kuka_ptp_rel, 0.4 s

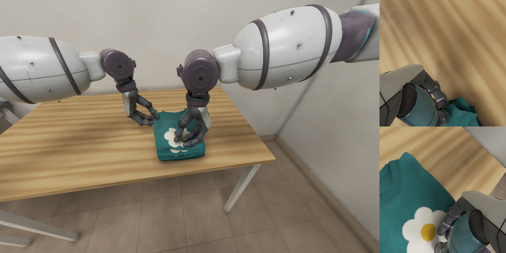R joints 149 42 -110 126 102 -75 160, 577 -43 899, -9 61 -78, 13 -77 -62, 14, tips 21 41 153, 30 75 154, 6 75 154. L joints 135 42 -100 103 101 -78 147, 738 64 889, -3 -71 -71, -4 -71 71, 0, tips 23 -50 151, 31 -70 154, 6 -68 153. Torso joints 294. Base. Head -10 42. Camera 256 -14 1251, 73 -13 -67, -17 -98 0

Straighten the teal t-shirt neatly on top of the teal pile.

R: GRIP(15.5)
L: PTP_REL {A1 -0.15, A2 -0.53, A3 0.15, A4 -0.90, A5 0.06, A6 -0.13, A7 -0.34}
L: SET_index({index_x -0.3, index_y 1.1, index_z 0.2})
L: SET_middle({middle_x 0.3, middle_y 1.6, middle_z 0.3})
